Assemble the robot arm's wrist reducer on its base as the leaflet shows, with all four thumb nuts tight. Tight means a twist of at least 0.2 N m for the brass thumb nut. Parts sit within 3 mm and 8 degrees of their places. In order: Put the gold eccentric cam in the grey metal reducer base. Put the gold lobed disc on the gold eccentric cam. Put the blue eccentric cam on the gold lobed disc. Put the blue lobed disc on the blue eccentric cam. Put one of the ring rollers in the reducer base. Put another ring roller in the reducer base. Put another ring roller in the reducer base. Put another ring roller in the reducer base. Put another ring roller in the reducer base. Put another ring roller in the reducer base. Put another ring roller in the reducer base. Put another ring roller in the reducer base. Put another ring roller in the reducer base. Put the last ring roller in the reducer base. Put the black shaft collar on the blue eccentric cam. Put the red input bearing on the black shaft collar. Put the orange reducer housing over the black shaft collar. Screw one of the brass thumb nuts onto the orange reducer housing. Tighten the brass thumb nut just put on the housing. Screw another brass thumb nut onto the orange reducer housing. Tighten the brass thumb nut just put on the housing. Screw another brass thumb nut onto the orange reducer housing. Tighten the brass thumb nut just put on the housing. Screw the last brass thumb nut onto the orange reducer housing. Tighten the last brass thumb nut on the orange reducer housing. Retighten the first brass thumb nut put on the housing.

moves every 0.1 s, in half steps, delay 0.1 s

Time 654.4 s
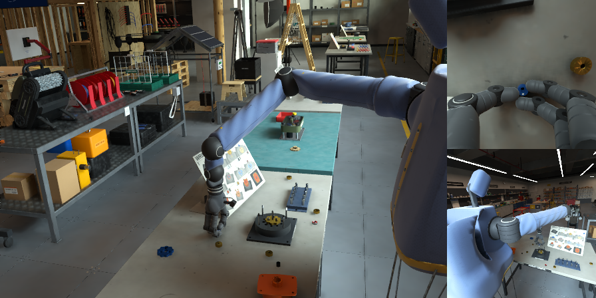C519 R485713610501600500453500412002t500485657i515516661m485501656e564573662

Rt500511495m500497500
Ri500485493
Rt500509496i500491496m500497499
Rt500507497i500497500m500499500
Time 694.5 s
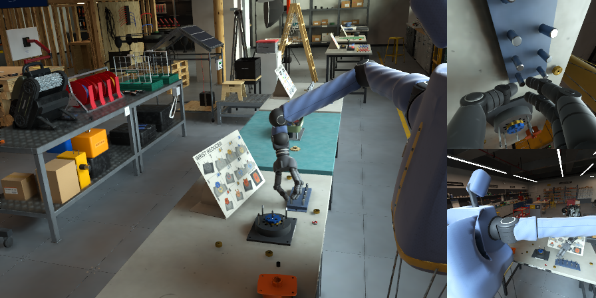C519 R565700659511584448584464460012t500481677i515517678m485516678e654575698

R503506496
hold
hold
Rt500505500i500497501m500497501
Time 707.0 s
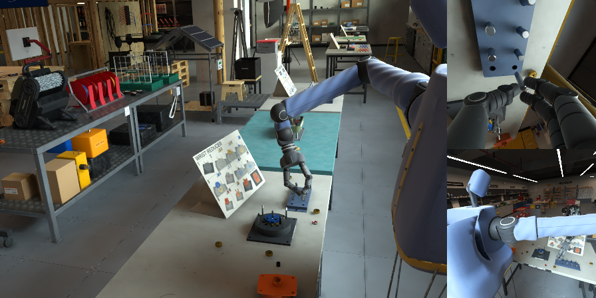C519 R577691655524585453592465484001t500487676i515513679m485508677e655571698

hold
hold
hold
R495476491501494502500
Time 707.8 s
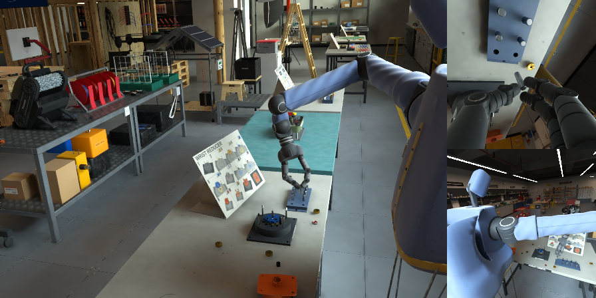C519 R573681649526588460596471499001t500487676i515513679m485508677e653567698

R452466414514420515500e371448476
R453478416513420512500e359450464
R455486420510424506500
R460492426510430502500e361476451
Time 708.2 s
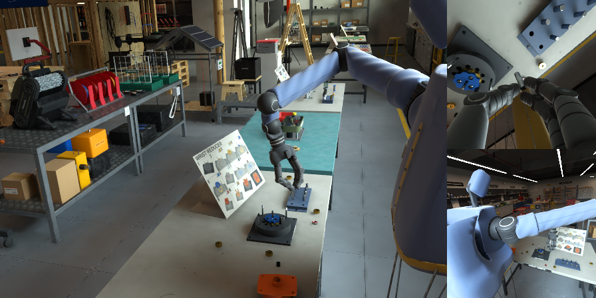C519 R564676635532593483587478545001t500487676i515513679m485508677e627556693

R463496431508434498500
R466500437506440495500
R466504437506442490500e365472423
R468508440506444490500e371468413
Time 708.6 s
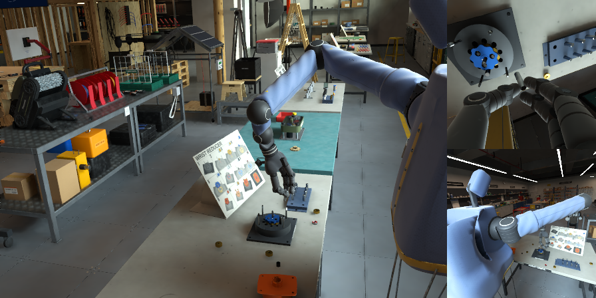C519 R555676619536593508550473582001t500487676i515513679m485508677e597550681

R468510440505446488500e376472406
R471516443504448487500e382488400
R472522445505450484500e387494396
R477530454504458485500e401498398
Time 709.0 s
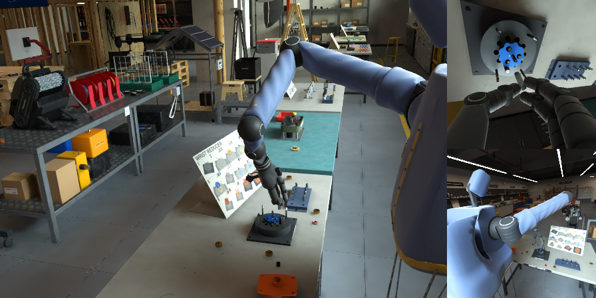C519 R548679609538589525516467593001t500487676i515513679m485508677e569544661

R483536466504472489500e425494414
R493530481502484495500e454494440
R497514490e479498472
hold
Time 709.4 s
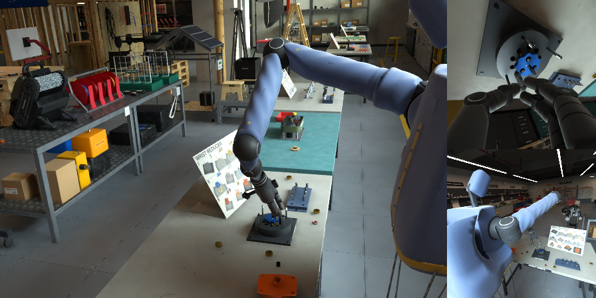C519 R544686602539585536490464593001t500487676i515513679m485508677e552543642

R502498499498500501500
hold
hold
R501500493e495496491
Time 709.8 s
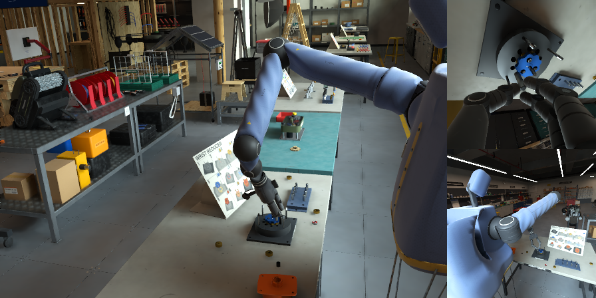C519 R544687602539585536490465593001t500487676i515513679m485508677e552542642

R502504490e491490482
R503506492e490490480
R503508496e492492484
R502512499e494502492
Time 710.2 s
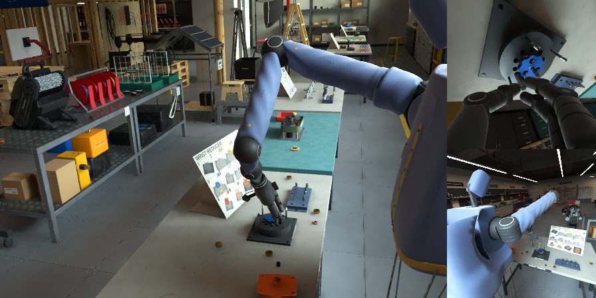C519 R544688601539585536490465593001t500487676i515513679m485508677e550540638

R500514500
R499512498
R501510497
R502506499
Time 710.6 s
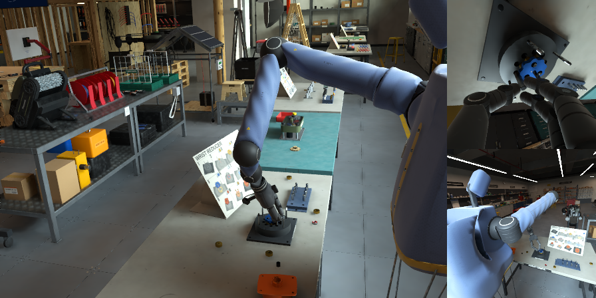C519 R544691601539585536490465593001t500487676i515513679m485508677e549541637

R504502498
R504500498
R504500498
R501504497
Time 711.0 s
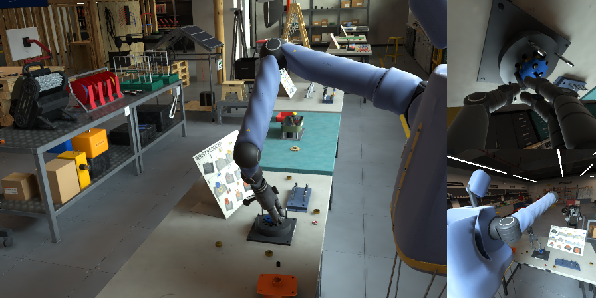C519 R544693602539585536490465593001t500487676i515513678m485508677e549542637

R501506497
hold
hold
R502500499
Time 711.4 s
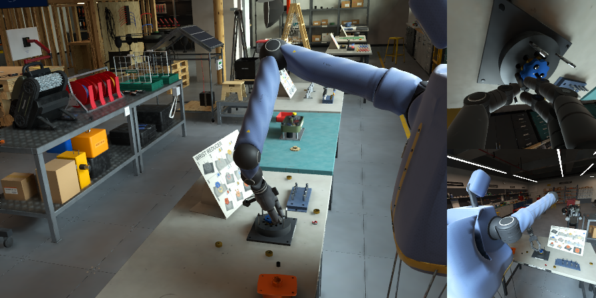C519 R544693601538585536490465593001t500487676i515513678m485508677e548543637

hold
Rt500502499i500495498
Rt500501500i500498500
Rt500499500i500501500m500501500
Rt500498500i500503500m500503500
Rt500497500i500504500m500504500
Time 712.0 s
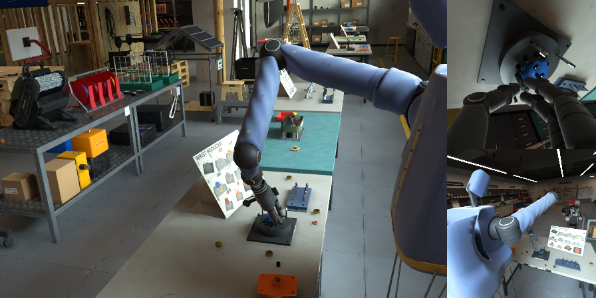C519 R544693601538585536490465593002t500486677i515513679m485508677e548543637

Rt500497499i500505500m500504500
hold
Ri500506501
Rt500501500i500507501
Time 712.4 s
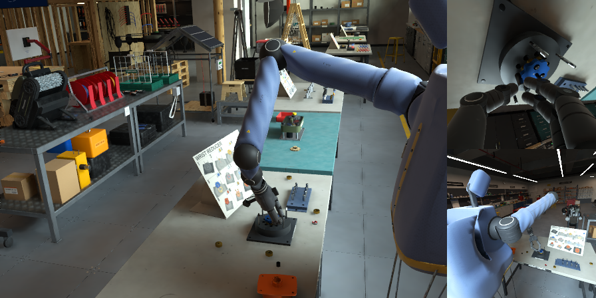C519 R544694601538585536490465593008t500482676i515514677m485512677e548543637

R502494499t500501500
R502488499i500507502
R503478501i500507502
R503470501i500506502
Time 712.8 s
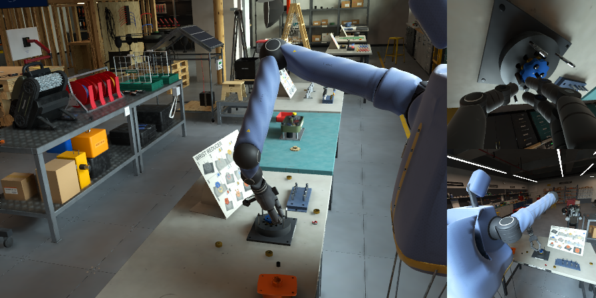C519 R544693601538585536490465593009t500483676i515516677m485512677e548542637

R503460501501502502500i500505502
R505450506499508503500i500500501m500502500
R514444527498522510500t500499501i500496499m500503501
R520444548496538515500m500504501e593456587
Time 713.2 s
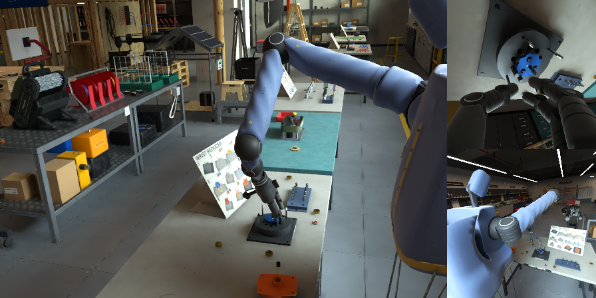C519 R545685602538586535492465593012t500483676i515522680m485513677e553537640

R524456564496548518500e609458595
R525472568496554518500i500498499e619478601
R524486566495556516500e621506602
R524494569493558513500i500499500e625524600
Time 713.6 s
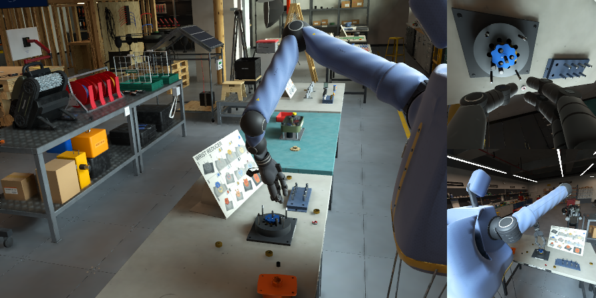C519 R549676615536591520527469591013t500482677i515518678m485516678e575529659

R525500572492560511500e628534594
R528506578493562508500e632542588
R530510581491566505500e635550580
R532516585491570500500e626556566
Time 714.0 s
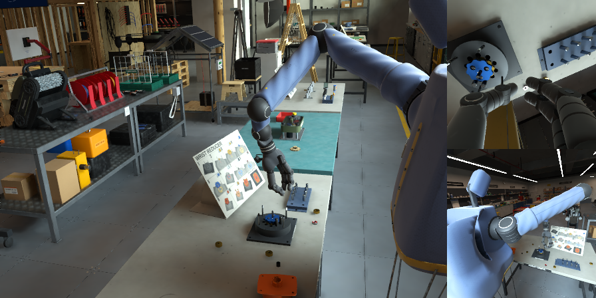C519 R554677630533595499567477571012t500482677i515517678m485516678e603535679

R532522589489574496500e620560556
R533530591488576490500e609568548
R533536591487574487500e587568534
R531544588486568482500
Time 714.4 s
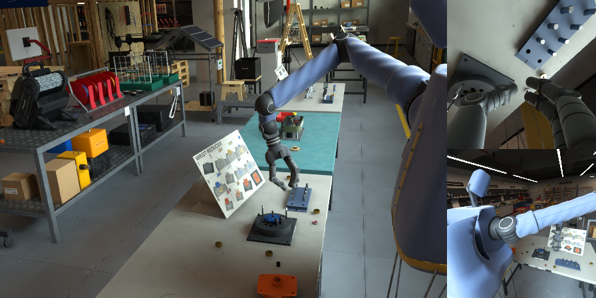C519 R560681647529593478592480534012t500482677i515517678m485516678e630547692

R527548576488558481500
R520548557492546484500
R513544534496528488500e504550507
R507528514499512494500e498540505
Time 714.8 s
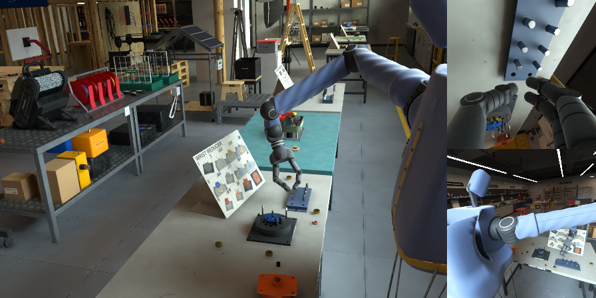C519 R566691664525586456594468491012t500482677i515517678m485516678e640559696

R505510502e496520502
Re493504499
hold
hold
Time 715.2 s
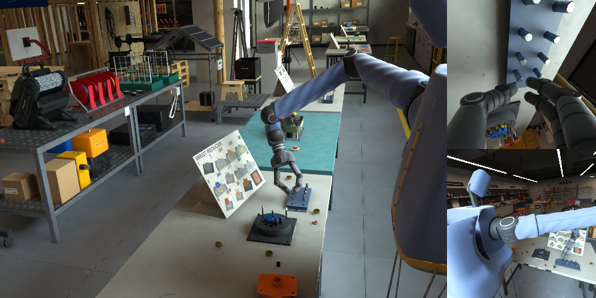C519 R568696668524584452592464483012t500482677i515517678m485516678e641563697

hold
R499506498
R499512498e488518499
R499516498e495524503
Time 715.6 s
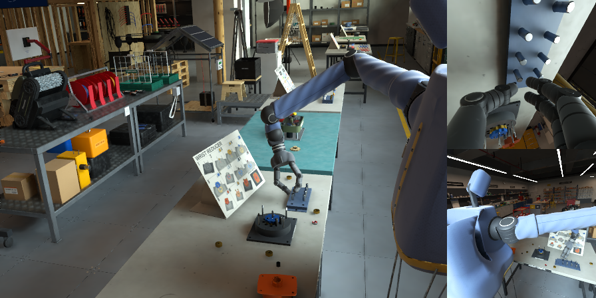C519 R567697668524584452592464483012t500482677i515517678m485516678e640564697

R502516499e494526501
R503514496
R503510496
hold
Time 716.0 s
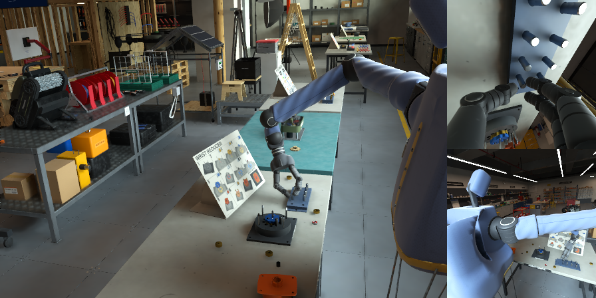C519 R567701668525584452592464483012t500482677i515517678m485516678e640568697

hold
R501496497t500505500i500495500m500497500
Rm500496500
Rt500505500i500494500
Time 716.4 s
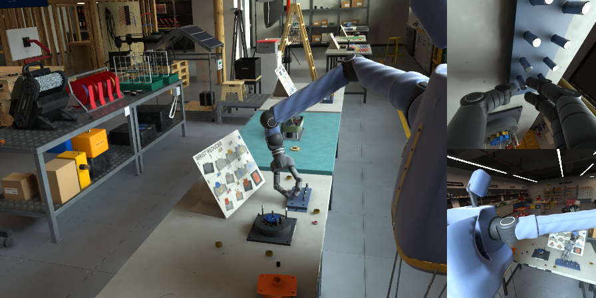C519 R567702668524585452592464483011t500483677i515516678m485516678e640568697

Ri500499500m500496501
Rt500500499m500496500
Rm500495500
Rt500503499i500496499m500499499
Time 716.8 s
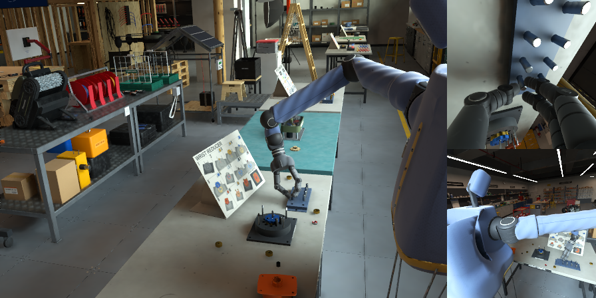C519 R567702668524585452592464483004t500486677i515514679m485511678e640568697

Rt500506498i500494498m500498499
R501496497t500507498
R501490497
R501484497i500494498
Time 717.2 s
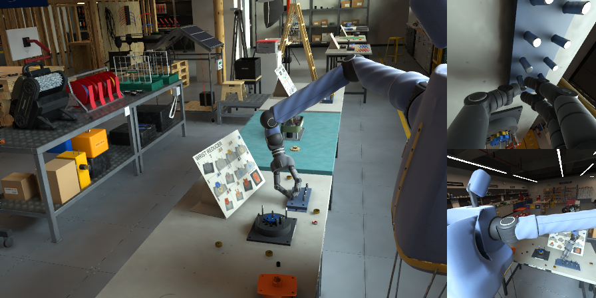C519 R567702668524585452592464483001t500487676i515514679m485509677e640568697

R501478497t500504499
R501472497
R503464496
R503460496
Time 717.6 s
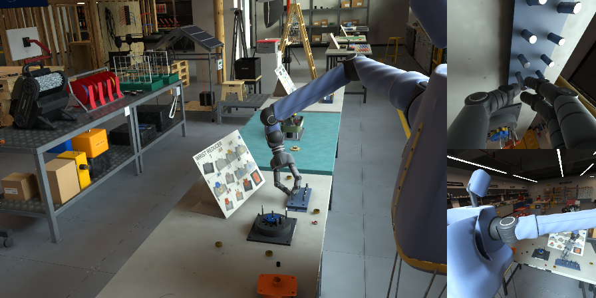C519 R567698668524585452592464483001t500488677i515514679m485508677e641567697

R501462497
R501468497
R501480497
hold
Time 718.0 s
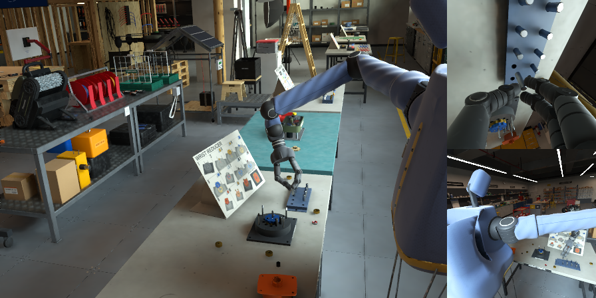C519 R567691668524585453592465483001t500488677i515514679m485508677e644565697

hold
hold
R499474489501494502500e495486498
R493450477503486505500e494474496
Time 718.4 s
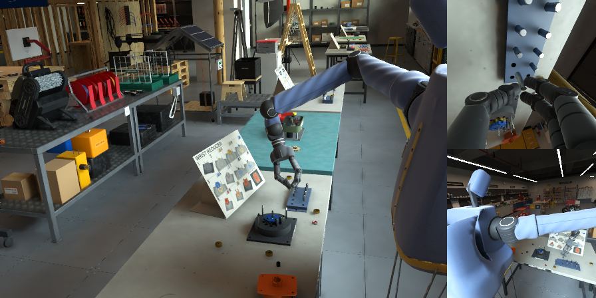C519 R567690668524585452592464483001t500488677i515514679m485508677e644565697

R480434447506464512500
R471432421512442519500
R460436399514426520500
R456446390514416515500
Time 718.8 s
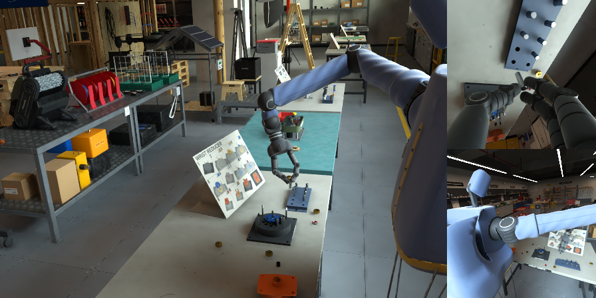C519 R563678658527589463596473506001t500488677i515514679m485508677e641557696

R457462392513416509500
R459472397510420506500
R464482402507424501500
R466490410506430495500
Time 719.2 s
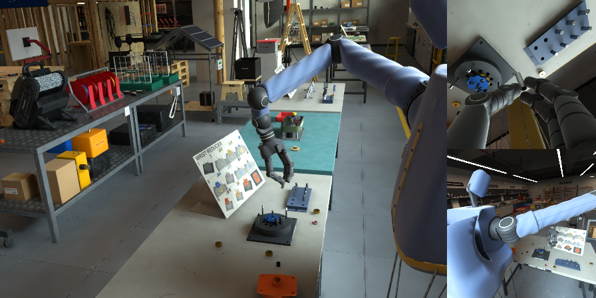C519 R555670639533594488582478553001t500488677i515514679m485508677e615545687

R467496416507436492500e360468418
R469504417506440490500e365474411
R472512422504442487500
R473520424504444485500
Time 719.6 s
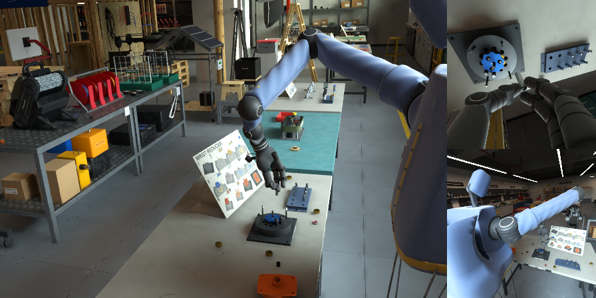C519 R546670619537592514539471587001t500488677i515514679m485508677e585537670

R472540427505446484500
R473560433505450484500e381534392
R482566451503464487500e407530406
R492556475501484493500e445512436
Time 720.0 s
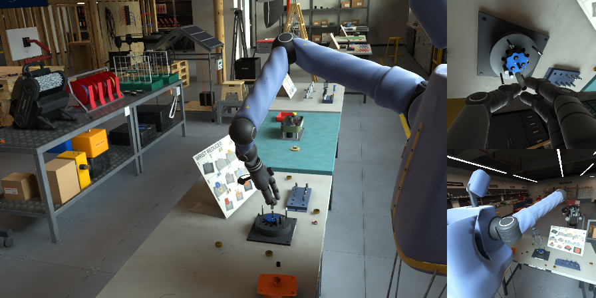C519 R540679604539586532498466594001t500488677i515514679m485508677e557540647

R502534490499494498500e475502468
hold
hold
hold
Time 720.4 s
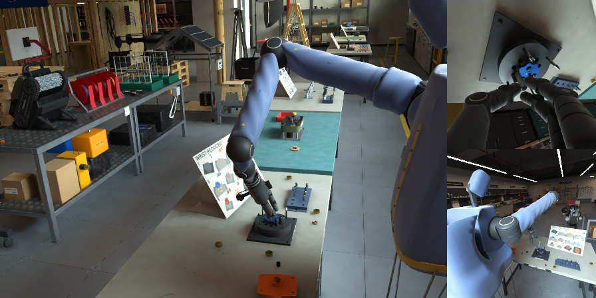C519 R539687601539585536489466593001t500488677i515514679m485508677e550541638

R497500495501500502500e494496488
R496504493503500501500e486494478
R498508492e486492476
R500510496e490492480
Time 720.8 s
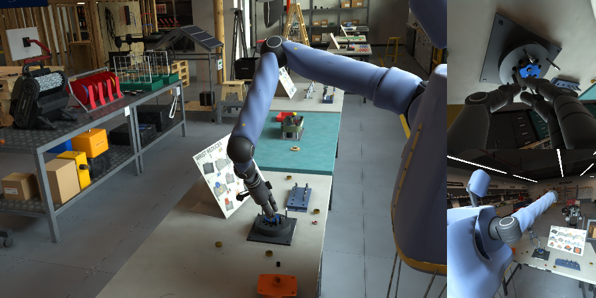C519 R538688601539585536489465593001t500488677i515514679m485508677e548540636

R502512499
R502512499
R502512499
R502510499
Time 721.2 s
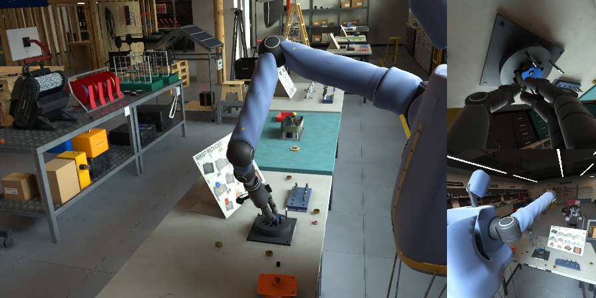C519 R538690601539585536489465593001t500488677i515514679m485508677e547540633

R504504498
R504502498
R504502498
R504502498
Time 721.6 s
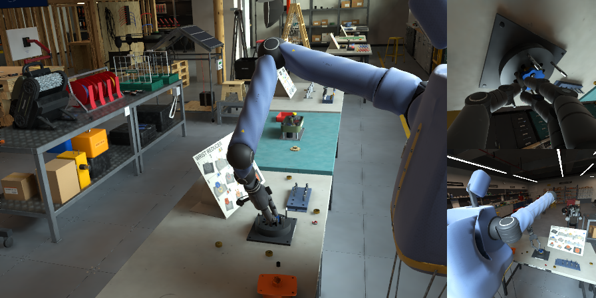C519 R539692601539585536489465593001t500488677i515514679m485508677e546541633

R501502497
R500504496
hold
hold
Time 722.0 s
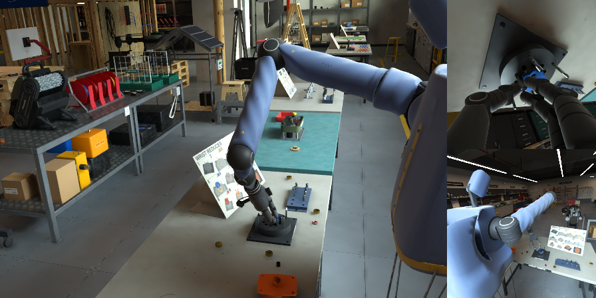C519 R539694601539585536489465593001t500488677i515514679m485508677e546542633

hold
R502498499t500503499i500495498
Rt500501500i500498500
Rt500499500i500501500m500501500
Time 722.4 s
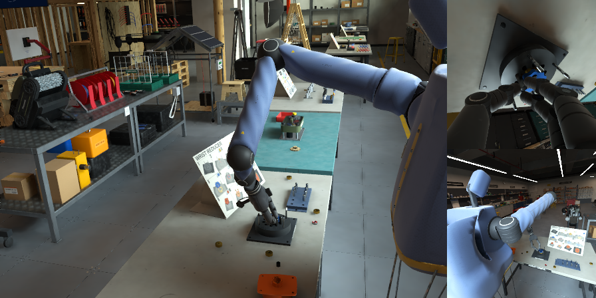C519 R539694601539585536489465593001t500488677i515514679m485508677e546542633

Rt500498500i500502500m500503500
Rt500497500i500504500m500504500
Rt500496499i500504499m500505500
Rt500496500m500506501
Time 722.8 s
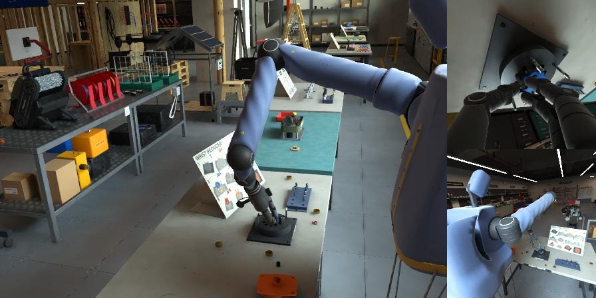C519 R539694601539585536489465593005t500485677i515516679m485510677e546542633

Ri500500499
R501496497t500499500
R501492497m500502500
R501486497
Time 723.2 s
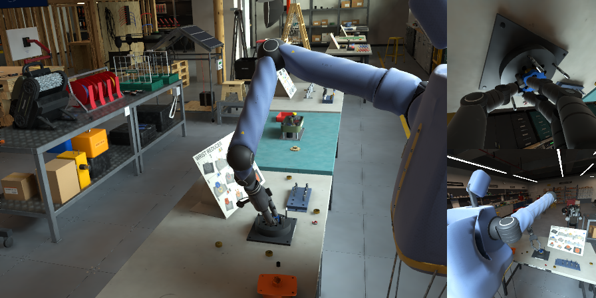C519 R539694601539585536489465593012t500482677i515518678m485516678e546542633

R503478496m500501500
R504470498
R504456504499504503500
R507448514499512507500e538456530
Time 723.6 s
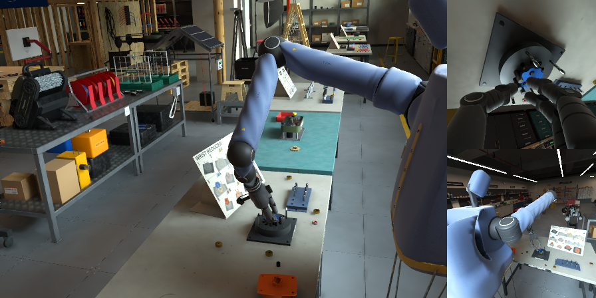C519 R539690601539585536489465593013t500482677i515518678m485517678e547539634

R517448534497528513500e565444557
R523454551496540518500e594456593
R528462564493548521500e617478616
R527476567492550520500
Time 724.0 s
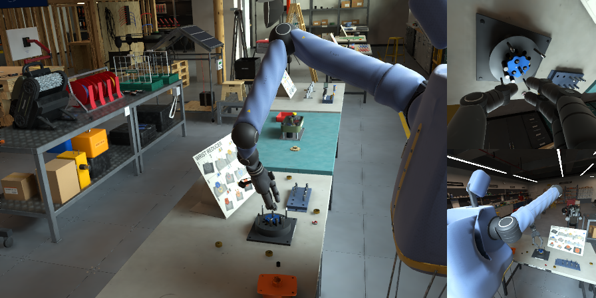C519 R542680608536589528509467594013t500482677i515517678m485517678e561529646

R528484564492552515500
R528490564491554513500
R527494567490554512500
R530498568489556510500e634536587
